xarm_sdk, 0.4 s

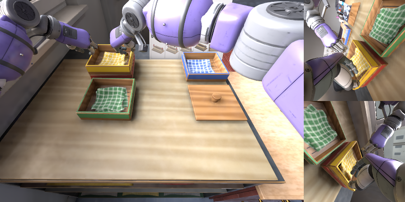R 713 99 153, 64 -18 -75, 10 98 -15, 19, tips 15 30 125, 24 64 125, 7 63 125, -10 40 66. L 709 275 150, 63 18 -75, -13 98 12, 18, tips 15 -30 124, 24 -63 125, 6 -63 125, -10 -40 66. Base. Head 0 50. Camera 196 0 436, 64 0 -77, 0 -100 0
right.set_servo_cartesian([712.7, 99.3, 152.8, -168.7, 40.1, -178.3])
right.set_gripper_position(166)
right.move_thumb(15.4, 29.7, 124.9)
right.move_index(24.2, 63.8, 125.4)
right.move_middle(6.8, 63.2, 124.9)
right.move_ring(-9.9, 39.8, 65.7)
left.set_servo_cartesian([709.4, 274.5, 149.9, 170.7, 40.1, -178.6])
left.set_gripper_position(156)
left.move_thumb(14.6, -30.3, 124.2)
left.move_index(23.5, -62.9, 125.1)
left.move_middle(5.8, -62.9, 124.9)
left.move_ring(-9.7, -40.1, 65.6)
base.move(0.0, 0.0, 0.0)
head.move(0.1, 50.0)

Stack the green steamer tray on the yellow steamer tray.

right.set_servo_cartesian([712.8, 99.4, 152.7, -168.7, 40.1, -178.3])
right.move_thumb(15.4, 29.8, 124.9)
right.move_index(24.3, 63.7, 125.4)
right.move_middle(6.8, 64.0, 125.7)
right.move_ring(-9.9, 39.8, 65.8)
left.set_servo_cartesian([710.4, 274.6, 149.9, 170.7, 40.1, -178.6])
left.set_gripper_position(158)
left.move_thumb(14.7, -30.1, 124.3)
left.move_index(22.9, -63.5, 125.1)
left.move_middle(5.8, -62.8, 125.0)
left.move_ring(-9.8, -40.6, 64.9)
head.move(0.0, 50.0)
